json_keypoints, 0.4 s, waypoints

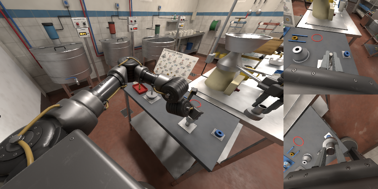R 619 -227 271, 0 0 -100, -73 -69 0, 28. L 577 -15 168, 74 -40 -54, -47 -88 0, 11. Base. Camera 121 47 570, 64 42 -65, 55 -84 0
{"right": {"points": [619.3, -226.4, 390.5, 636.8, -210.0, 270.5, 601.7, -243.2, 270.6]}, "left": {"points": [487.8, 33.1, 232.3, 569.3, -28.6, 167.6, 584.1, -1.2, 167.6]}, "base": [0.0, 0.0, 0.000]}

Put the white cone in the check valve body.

{"right": {"points": [619.5, -227.2, 391.3, 626.6, -220.5, 271.2, 612.1, -234.3, 271.3]}, "left": {"points": [486.3, 36.2, 196.5, 568.7, -24.2, 131.9, 582.2, 1.1, 131.9]}}
